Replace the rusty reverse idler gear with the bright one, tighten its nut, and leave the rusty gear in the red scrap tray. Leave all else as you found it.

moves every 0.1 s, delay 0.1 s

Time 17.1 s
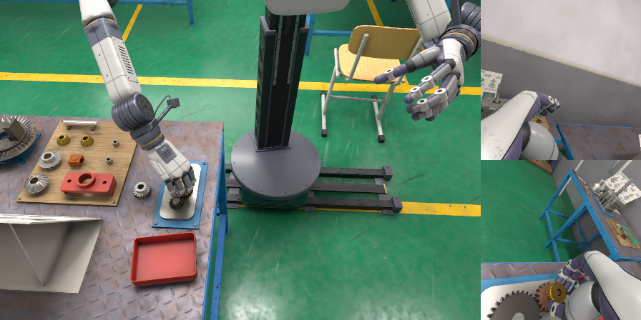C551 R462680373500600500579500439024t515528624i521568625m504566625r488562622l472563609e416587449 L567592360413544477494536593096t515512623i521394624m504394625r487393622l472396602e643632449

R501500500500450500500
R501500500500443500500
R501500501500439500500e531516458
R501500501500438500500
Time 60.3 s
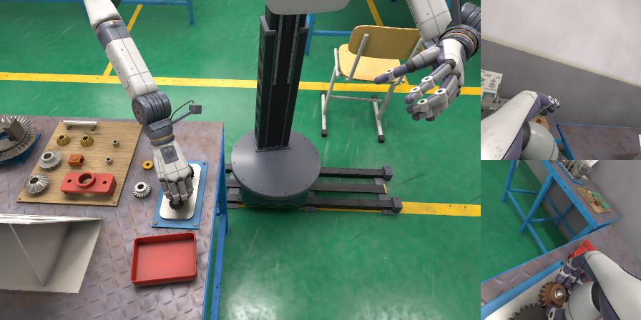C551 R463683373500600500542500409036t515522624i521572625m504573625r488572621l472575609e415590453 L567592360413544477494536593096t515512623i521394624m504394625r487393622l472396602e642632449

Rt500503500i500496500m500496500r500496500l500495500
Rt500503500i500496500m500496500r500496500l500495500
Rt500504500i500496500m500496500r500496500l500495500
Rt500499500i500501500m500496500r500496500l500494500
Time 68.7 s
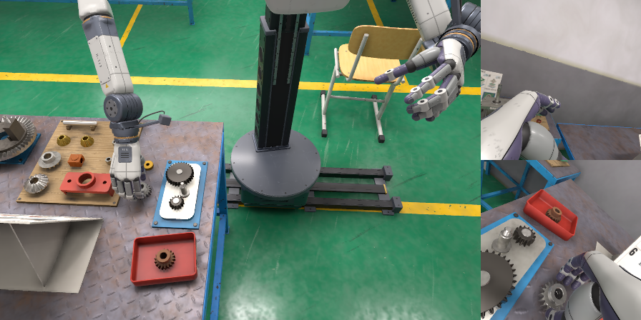C551 R432690377500600500501500400044t515517624i521576625m504576625r487576621l472579610e412587459 L567592360413544477494536593096t515512623i521394624m504394625r487393622l472396602e642632449

Ri500495500m500495500r500495500l500497500
R500500499t500504500i500495500m500495500r500495500l500497500
Rt500504500i500495500m500495500r500496500l500497500
Rt500504500i500495500m500495500r500496500l500496500
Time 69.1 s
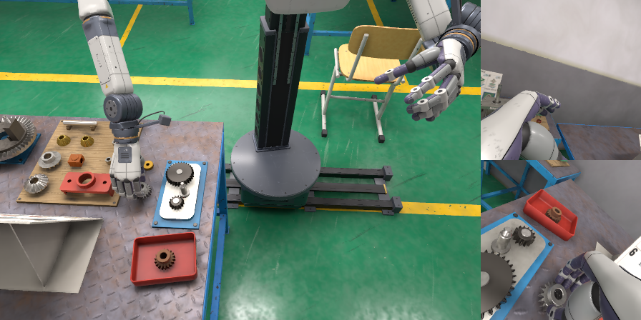C551 R432690376500600500501500400031t515523624i521569625m504569625r488569621l472575610e412587459 L567592360413544477494536593096t515512623i521394624m504394625r487393622l472396602e642632449

Rt500501500i500495500m500495500r500496500l500496500
Ri500499500m499500500r500494500l500495500
R500500500t501511497i500495498m500498499l500492500
Rt502523494i500490497m500496498
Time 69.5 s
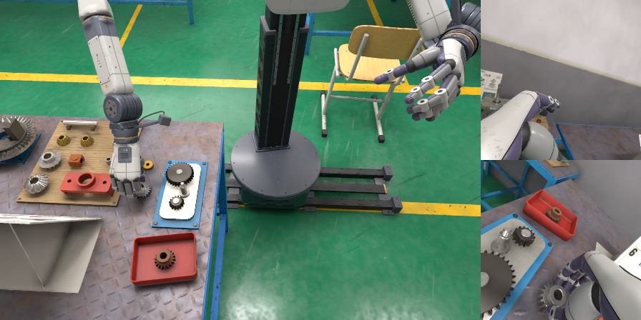C551 R432690376500600500501500400028t515523625i521567626m504566625r488563621l472569610e413587459 L567592360413544477494536593096t515512623i521394624m504394625r487393622l472396602e642632450

Rt503529490i500485495m501493497
Rt502527491
Ri499483495m500491497r500499500l500499500
hold
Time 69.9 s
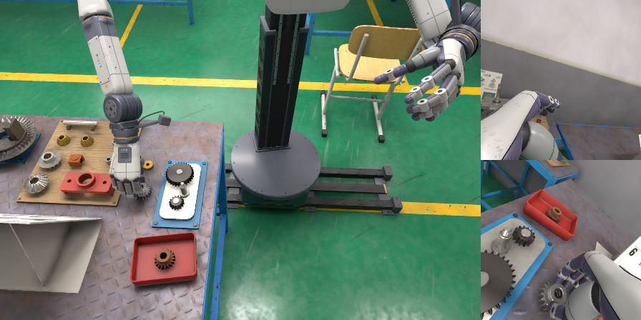C551 R432690376500600500501500400024t515527624i522567625m504566625r488561621l472564610e412587459 L567592360413544477494536593096t515512623i521394624m504394625r487393622l472396602e642632449

Rt503526491
hold
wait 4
R500498500
R500489500
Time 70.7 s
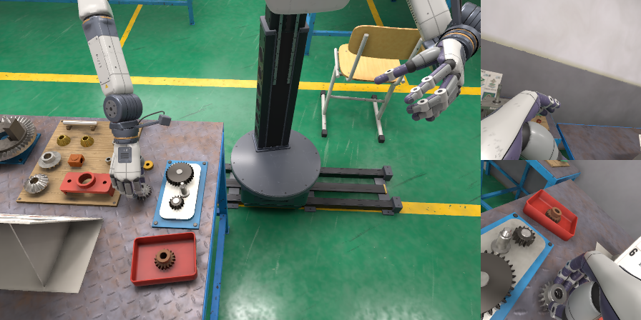C551 R432690376500600500501500400024t515527624i522567626m503566625r488561621l472563610e413587459 L567592360413544477494536593096t515512623i521394624m504394625r487393622l472396602e642632449

R500478500
R500467500
R501462500
R502460500
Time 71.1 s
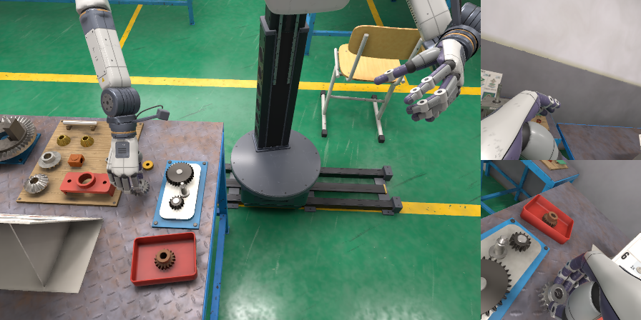C551 R432683376500600500501500400024t515527624i522567626m503566625r488560621l472563610e411583462 L567592360413544477494536593096t515512623i521394624m504394625r487393622l472396602e642632449

R506463499
R519471498500499500500
R535482496500498500500
R548491494500496500500
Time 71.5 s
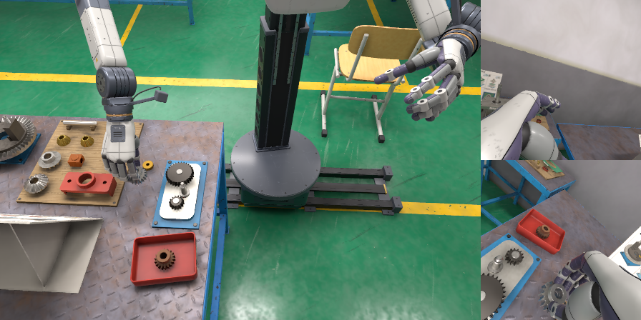C551 R435669376500600500502500400024t515528624i522567626m503566625r488560621l472563610e410578467 L567592360413544477494536593096t515512623i521394624m504394625r487393622l472396602e642632449

R553496493500495500500
R551499493500496500500
R545501494500497500500t504526491
R531506496500498500500e507510481
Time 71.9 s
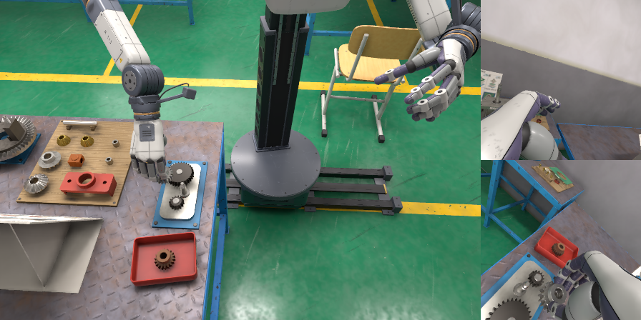C551 R454667373500600500507500400024t515528624i522567626m503566625r488560621l472563610e412582461 L567592360413544477494536593096t515512623i521394624m504394625r487393622l472396602e642632449

R517510498
R506509499
hold
hold
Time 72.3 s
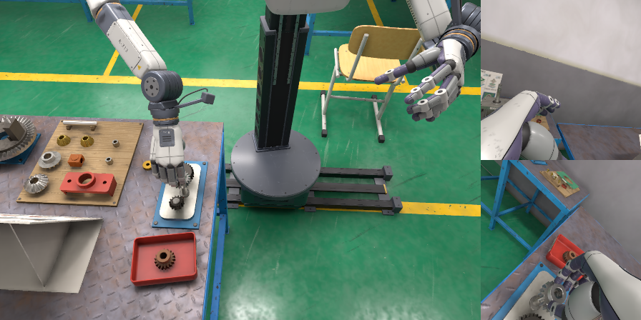C551 R463670372500600500509500400024t516528624i522567626m503566625r488560621l472563610e414585455 L567592360413544477494536593096t515512623i521394624m504394625r487393622l472396602e642632449

hold
R499502502
R499505503
R499508502
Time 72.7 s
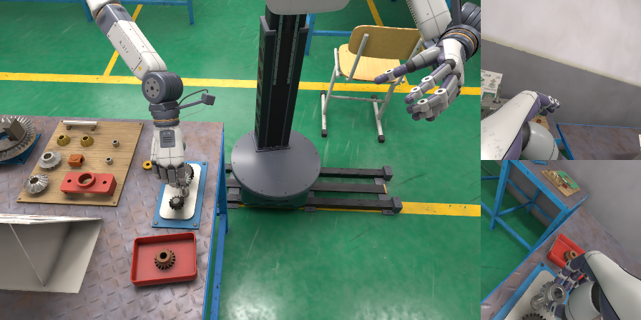C551 R463671373500600500509500400024t516528624i522567626m503566625r488560621l472563610e414586455 L567592360413544477494536593096t515512623i521394624m504394625r487393622l472396602e642632449

R500509501
R500510500
R501512501
R501513500
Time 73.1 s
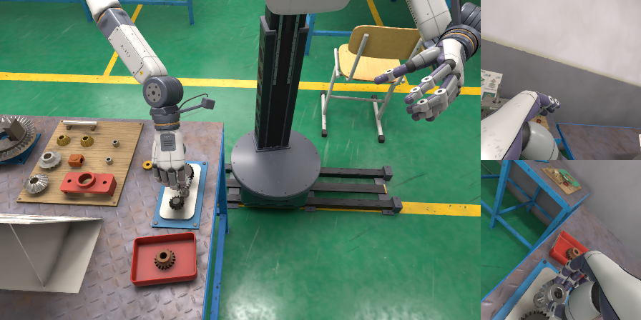C551 R462675373500600500509500400024t516528624i522567626m503566625r488560621l472563610e414587455 L567592360413544477494536593096t515512623i521394624m504394625r487393622l472396602e642632449

R500513500
R499513500
R500512501
R500511501t502525491i498482494m501491496
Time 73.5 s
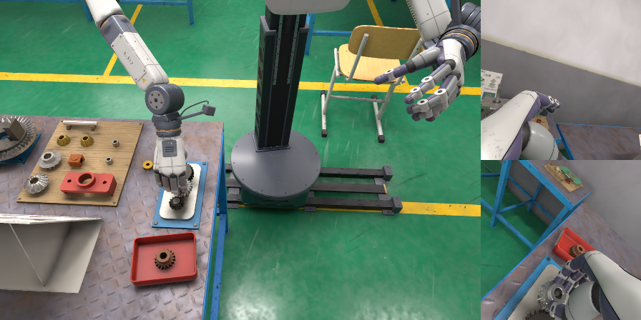C551 R462680373500600500509500400024t516528624i522567626m503566625r488560621l472563610e415589453 L567592360413544477494536593096t515512623i521394624m504394625r487393622l472396602e642632449

R500510501
hold
R500503500
hold
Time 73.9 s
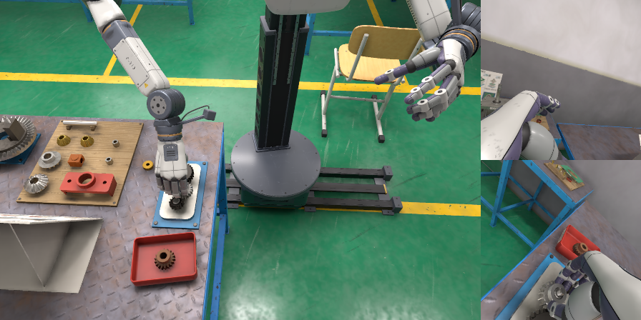C551 R463683373500600500509500400024t516528624i520567626m503566625r488560621l472563610e416591452 L567592360413544477494536593096t515512623i521394624m504394625r487393622l472396602e642632449

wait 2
Rt500513497i500491498m501496499
Rt500501500i500500501m500499500
Rt500498500i500502500m500502500r500502500l500502500
Rt500496500i500504500m500504500r500505500l500505500
Rt500490500i500509499m500510500r500515500l501513500
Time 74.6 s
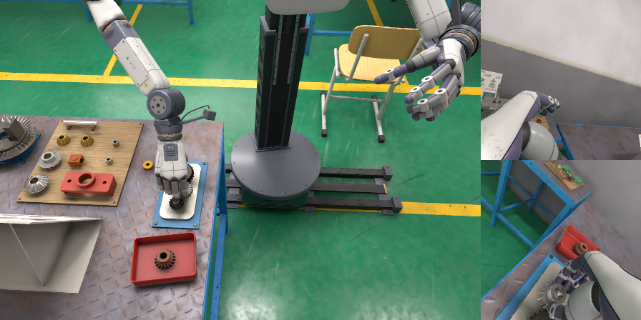C551 R463683373500600500509500400028t516525624i520570626m503567625r488562621l472564610e416591452 L567592360413544477494536593096t515512623i521394624m504394625r487393622l472396602e642632449

Ri500509499m500510500r500512500l500512500
R500500500t499495500i500504500m500506500r500510500l500510499
Ri501500500m501501500
hold
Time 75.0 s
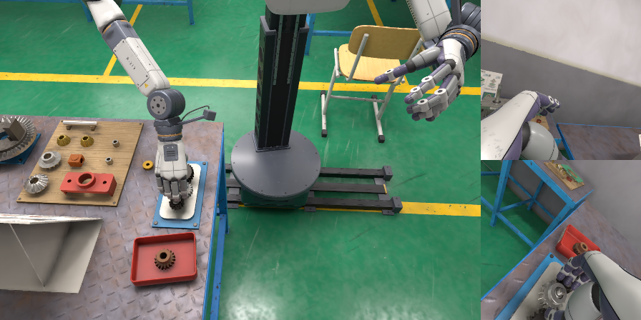C551 R463683373500600500509500400046t515517624i520578626m503577625r487576621l472578609e416591452 L567592360413544477494536593096t515512623i521394624m504394625r487393622l472396602e642632449

hold
R500493500
R500481500
R495470504500497500500
R485467513500491500500
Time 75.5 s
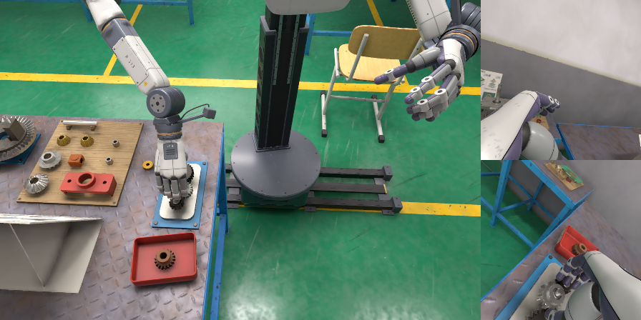C551 R463681373500600500509500400045t515517624i521577625m504576625r487577621l472579609e415590453 L567592360413544477494536593096t515512623i521394624m504394625r487393622l472396602e642632449

R479475518500485500500
R479488518500482500500
R482497516501481499500
R483501514501481500500
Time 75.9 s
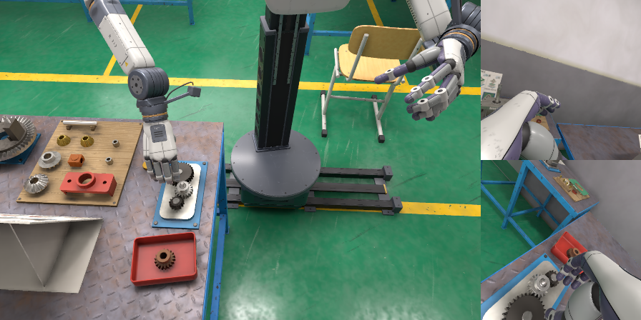C551 R456671379500600500525500403045t515517624i521577625m504576625r487577621l472579609e411581462 L567592360413544477494536593096t515512623i521394624m504394625r487393622l472396602e642632449

R483500513500481500500
R483500514500481500500
R483500514500481500500
R484500514500480500500
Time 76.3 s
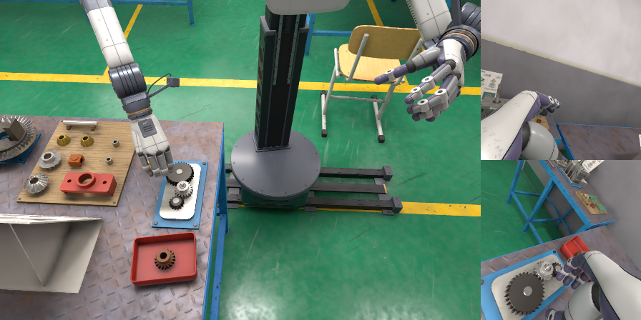C551 R449671384499600500548501413045t515517624i521577625m504576625r487577621l472579609e410578467 L567592360413544477494536593096t515512623i521394624m504394625r487393622l472396602e642632449

R484500514500479500500
R484500514500479499500
R483501515500478499500
R474504522500473500500
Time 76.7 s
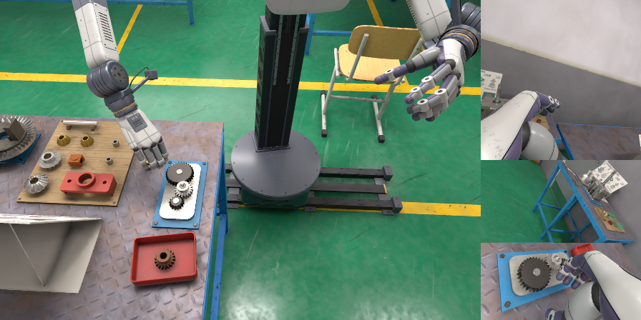C551 R443671390499600500570500429045t515517624i521577625m504576625r487577621l472579609e409576470 L567592360413544477494536593096t515512623i521394624m504394625r487393622l472396602e642632449

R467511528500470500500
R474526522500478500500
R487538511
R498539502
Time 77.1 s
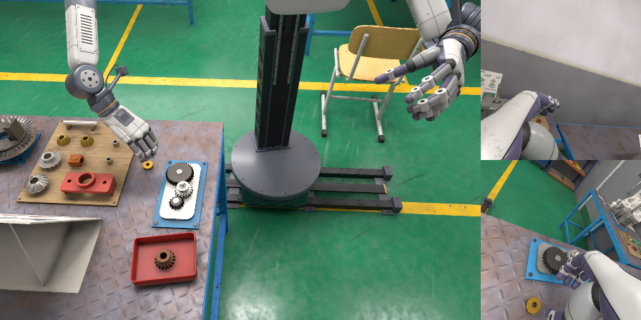C551 R433675399500600500590500456045t515517624i521577625m504576625r487577621l472579609e409577470 L567592360413544477494536593096t515512623i521394624m504394625r487393622l472396602e642632449

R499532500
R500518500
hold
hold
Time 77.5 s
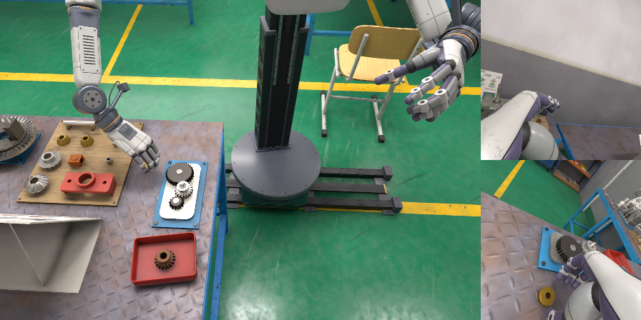C551 R432688399500600500590500457045t515517624i521577625m504576625r487577621l472579609e411583463 L567592360413544477494536593096t515512623i521394624m504394625r487393622l472396602e642632449

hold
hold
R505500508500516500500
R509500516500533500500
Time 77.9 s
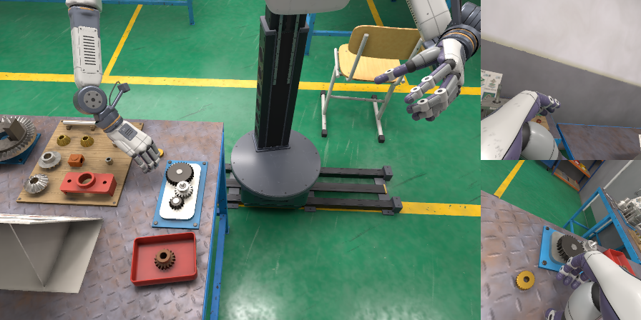C551 R432688399500600500590500457045t515517624i521577625m504576625r487577621l472579609e411583463 L567592360413544477494536593096t515512623i521394624m504394625r487393622l472396602e642632449

R511500522500546500500
R510499522500549500500
R510500521500546500500
R509500519500539500500
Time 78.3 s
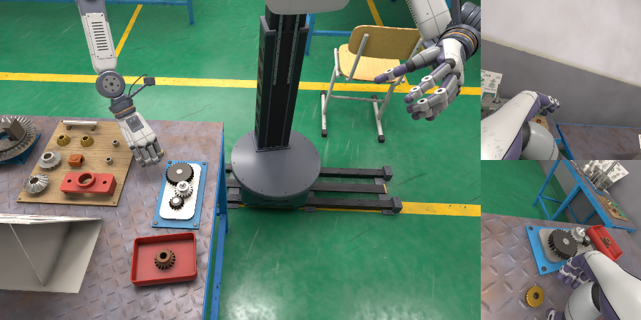C551 R436688407500600501550501414045t515517624i521577625m504576625r488577621l472579609e409574474 L567592360413544477494536593096t515512623i521394624m504394625r487393622l472396602e642632449

R507499511499525500500
hold
R500500500
hold
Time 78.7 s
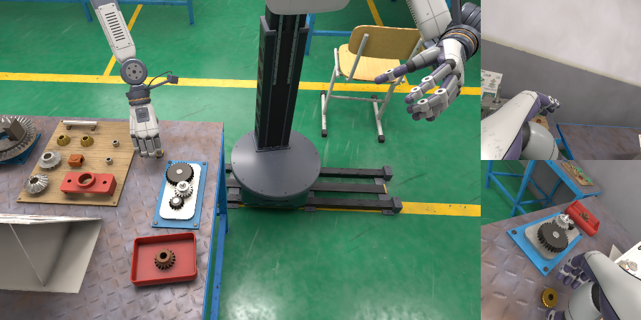C551 R438688411500600500523500403045t515517624i521577625m504576625r487577621l472579609e408574477 L567592360413544477494536593096t515512623i521394624m504394625r487393622l472396602e642632449

hold
R500507500
R500513500
R499517500
